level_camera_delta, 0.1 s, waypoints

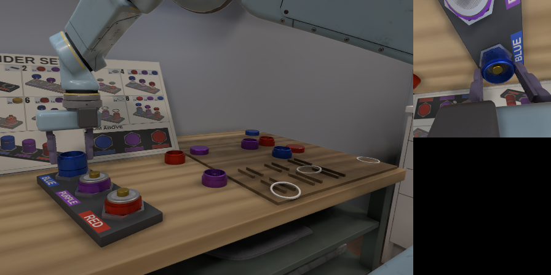R -236 150 515, -1 100 0, -82 -1 -57, 51. Base. Camera 206, 1 21 98, 100 -2 0

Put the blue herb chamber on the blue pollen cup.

R503502501500502499511 B500499500
